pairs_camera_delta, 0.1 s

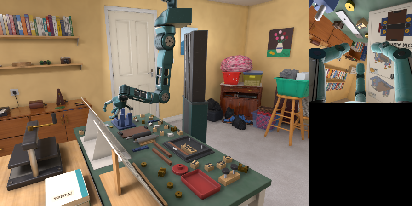R -302 66 1276, -65 63 41, -38 19 -90, 49, tips 0 -33 153, 28 16 153, -28 16 153. Base. Camera 526, -3 -97 -26

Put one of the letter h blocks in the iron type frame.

position x=-19 y=-1 z=+11 rotation rx=-6.8 ry=+6.0 rz=+3.5 grip=-1 thumb thumb_x=+0 thumb_y=+0 thumb_z=+0 index index_x=+0 index_y=+0 index_z=+0 middle middle_x=+0 middle_y=+0 middle_z=+0 | base forward=+0 left=+0 turn_left=+0.0
